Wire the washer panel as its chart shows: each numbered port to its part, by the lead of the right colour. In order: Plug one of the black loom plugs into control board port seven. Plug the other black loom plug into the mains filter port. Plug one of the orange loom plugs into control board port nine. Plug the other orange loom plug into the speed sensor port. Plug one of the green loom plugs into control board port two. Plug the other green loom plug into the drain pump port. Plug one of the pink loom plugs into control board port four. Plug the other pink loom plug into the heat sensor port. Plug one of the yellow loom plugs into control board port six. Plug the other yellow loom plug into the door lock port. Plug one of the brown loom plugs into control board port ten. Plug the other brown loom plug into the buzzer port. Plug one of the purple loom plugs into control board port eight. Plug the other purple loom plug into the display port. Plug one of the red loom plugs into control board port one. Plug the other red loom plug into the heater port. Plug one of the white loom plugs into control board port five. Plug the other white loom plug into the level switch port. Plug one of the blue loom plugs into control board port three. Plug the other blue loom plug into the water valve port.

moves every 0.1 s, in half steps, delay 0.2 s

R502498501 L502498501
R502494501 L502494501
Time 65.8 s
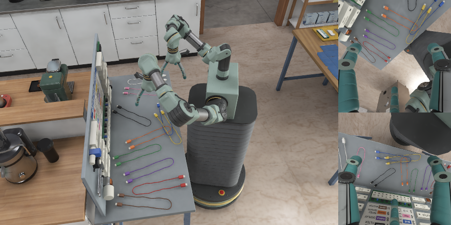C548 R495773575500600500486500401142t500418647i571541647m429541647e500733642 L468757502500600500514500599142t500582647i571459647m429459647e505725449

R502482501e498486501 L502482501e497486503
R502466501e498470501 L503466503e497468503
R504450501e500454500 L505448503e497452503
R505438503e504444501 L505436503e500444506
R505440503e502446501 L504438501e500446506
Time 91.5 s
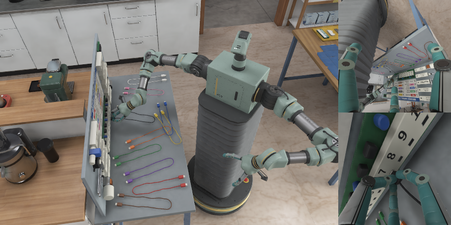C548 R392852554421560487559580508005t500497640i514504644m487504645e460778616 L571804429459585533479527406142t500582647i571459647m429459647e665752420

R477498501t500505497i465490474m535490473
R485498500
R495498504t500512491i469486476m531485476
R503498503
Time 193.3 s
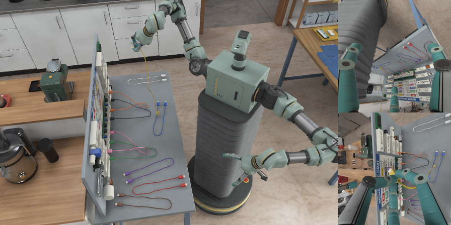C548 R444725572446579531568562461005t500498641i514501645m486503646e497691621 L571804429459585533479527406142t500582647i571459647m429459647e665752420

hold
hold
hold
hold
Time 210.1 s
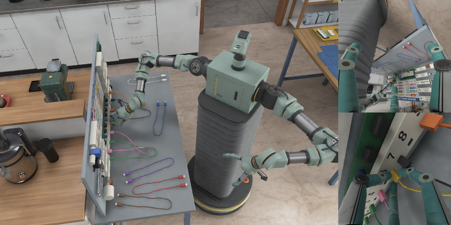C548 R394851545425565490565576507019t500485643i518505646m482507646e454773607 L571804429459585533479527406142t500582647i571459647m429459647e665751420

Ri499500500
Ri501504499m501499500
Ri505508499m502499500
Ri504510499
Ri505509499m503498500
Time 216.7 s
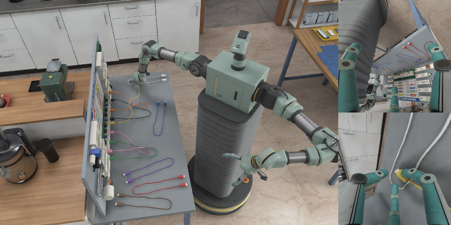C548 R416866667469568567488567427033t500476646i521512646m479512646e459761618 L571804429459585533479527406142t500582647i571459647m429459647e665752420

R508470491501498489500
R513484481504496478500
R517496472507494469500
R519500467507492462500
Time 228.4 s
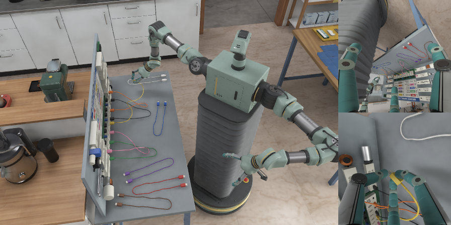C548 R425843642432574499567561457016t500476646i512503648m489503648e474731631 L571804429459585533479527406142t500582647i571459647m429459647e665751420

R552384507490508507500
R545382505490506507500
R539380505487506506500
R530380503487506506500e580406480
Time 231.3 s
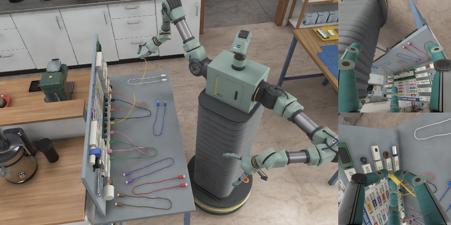C548 R439794643429570505560564452016t500476646i512503648m489503648e489689612 L571804429459585533479527406142t500582647i571459647m429459647e665751420

R522534496541494483500
R522534496541494483500
R521536494541494483500
R521538494541494483500
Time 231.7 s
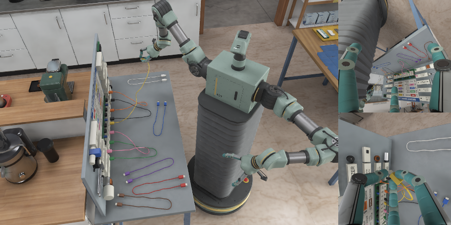C548 R443801642436574521568568472016t500476646i512503648m488503648e476693603 L571804429459585533479527406142t500582647i571459647m429459647e665752420

R519540494541494483500
R517540495541494483500
R517542495540494482500
R517544495538494482500
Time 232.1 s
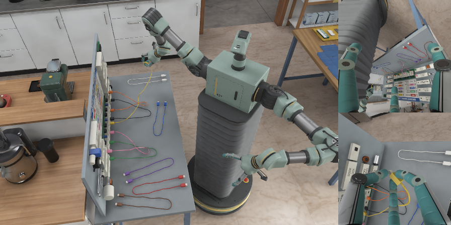C548 R446808641442572538576565492016t500476646i511503648m488503648e464702596 L571804429459585533479527406142t500582647i571459647m429459647e665752420

R516548497538492482500
R515550495538492480500
R511554497538490480500
R507558496537490478500
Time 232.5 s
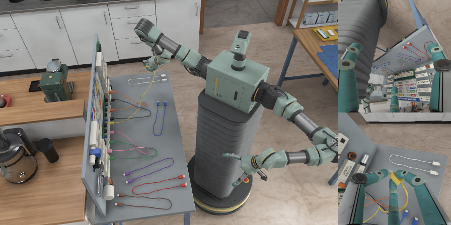C548 R449816640448567553583555510016t500476646i511503648m488503649e454715592 L571804429459585533479527406142t500582647i571459647m429459647e665751420

R499570496537488478500
R488582495533488478500
R470594497521486481500
R451598498508486485500
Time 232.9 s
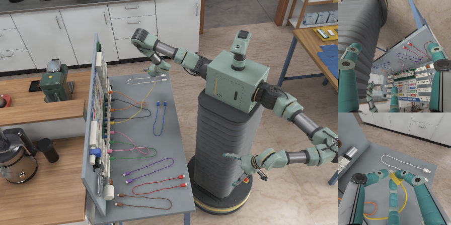C548 R450828639453560565588539527016t500476646i511503648m488503649e449731594 L571804429459585533479527406142t500582647i571459647m429459647e665751420

R433594499493486490500
R420588499481488493500
R411582496474488497500
R408578492473490500500
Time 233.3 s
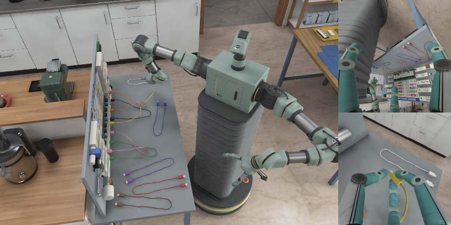C548 R440845639453562563588530536016t500476646i511503648m488503649e450742602 L571804429459585533479527406142t500582647i571459647m429459647e665752420

R407574488475490501500
R410570485480492502500
R426558485484492503500
R444546488488494502500
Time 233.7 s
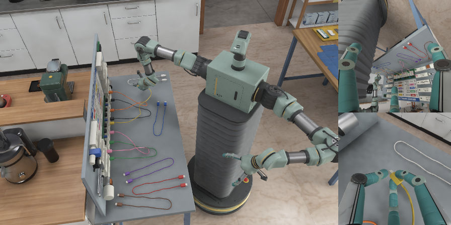C548 R423860637450571550586535536016t500476646i511503648m488503649e453750609 L571804429459585533479527406142t500582647i571459647m429459647e665752420

R464530492
R475518495496496501500
hold
R498500499
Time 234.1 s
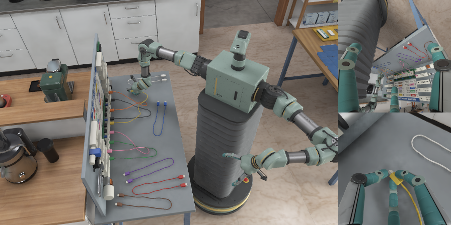C548 R413869635448573544585538537016t500476646i511503648m488503649e456757615 L571804429459585533479527406142t500582647i571459647m429459647e665752420

hold
hold
R502496499i491499496m510498496
R502494499i497500499m503500499
R502492499t500499500i501500500m499500500
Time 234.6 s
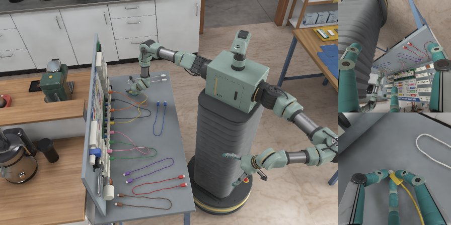C548 R412870634448573543584538537016t500476646i511503648m488503649e457758615 L571804429459585533479527406142t500582647i571459647m429459647e665752420

R502488501498500501500t500497500i502501500m498501500
R505482503490504503500t500496500i503502500m497502500
R507476504483508505500t500495500i503503499m497503499
R512474505476508509500t500495500i510508499m490508499
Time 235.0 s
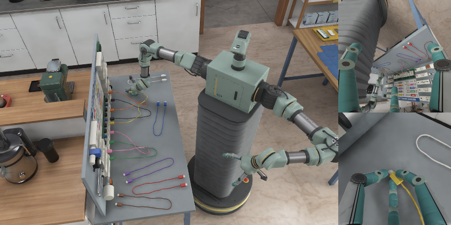C548 R412869634448574543584539537020t500474646i513504649m486503649e455756614 L571804429459585533479527406142t500582647i571459647m429459647e665752420

R518480505471508513500t500499500i508507498m492508498
R521486506469506516500t500503500i506506499m494506499
R520488504468504518500t500506500i502503499m498503499
R520488504468504518500t500505500i500501500m500501500
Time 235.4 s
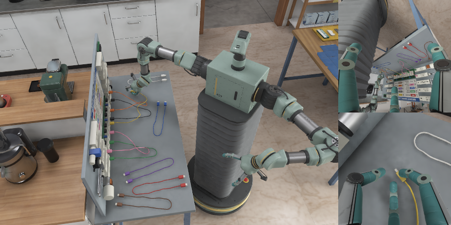C548 R413865635445576534583549527035t500470646i521510647m479510647e454751611 L571804429459585533479527406142t500582647i571459647m429459647e665752420

R520490504466504519500
R522490504465502517500
R522490504465502517500
R520490504465500517500
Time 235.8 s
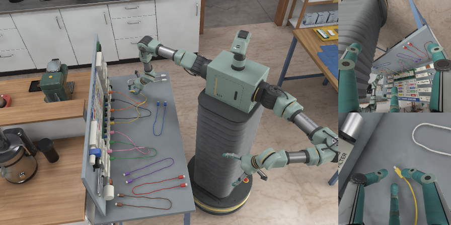C548 R416864635437575520578561514034t500475646i522512647m478512647e455750613 L571804429459585533479527406142t500582647i571459647m429459647e665752420

R518490505465500517500
R514494504476500511500
R509496502
R502496499496500501500
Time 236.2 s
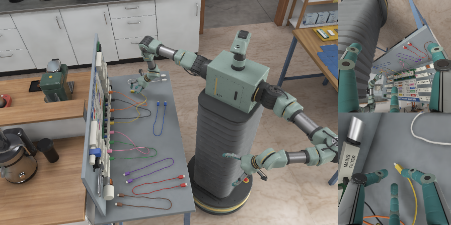C548 R420863635430571505571570500033t500475646i522512647m478512647e457753616 L571804429459585533479527406142t500582647i571459647m429459647e665752420

hold
hold
hold
R496496501494504500500
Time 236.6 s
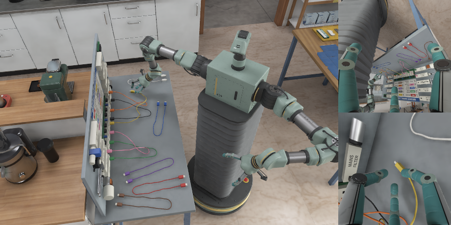C548 R420862635429571502571571497033t500475646i522512647m478512647e457753616 L571804429459585533479527406142t500582647i571459647m429459647e665752420

R488496502485508500500
R478494503478512503500
R475494501471516502500
R473494502470516503500
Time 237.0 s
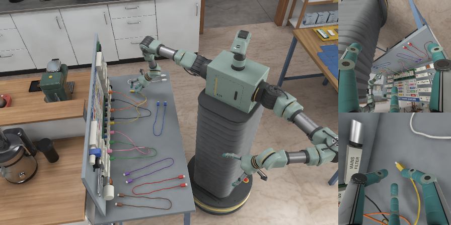C548 R418862635429571500570570489033t500475646i522512647m478512647e457753616 L571804429459585533479527406142t500582647i571459647m429459647e665752420

R475496501470516503500
R479496500476512503500
R485498500482510501500
R492504500490506501500
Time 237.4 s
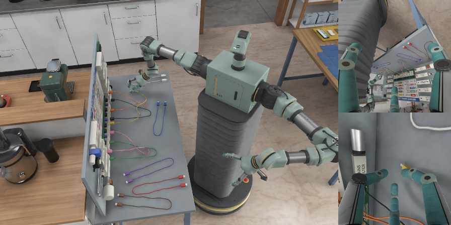C548 R413862635428569494567568470033t500475646i522512647m478512647e458754617 L571804429459585533479527406142t500582647i571459647m429459647e665752420

R498510501
R502514499
R502512499
hold
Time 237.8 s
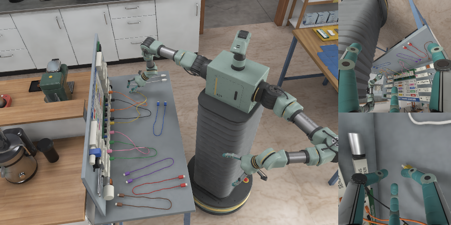C548 R411864635427568493566567465033t500475646i522512647m478512647e458756618 L571804429459585533479527406142t500582647i571459647m429459647e665752420

R501500496
R500498492
R500498487
R500498485i500502500
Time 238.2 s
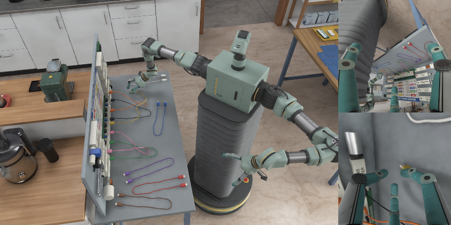C548 R411865634427568493566567465033t500475646i521511646m478512647e459757618 L571804429459585533479527406142t500582647i571459647m429459647e665752420

R499500484
R499500484
R500500485
R500502487i501501501
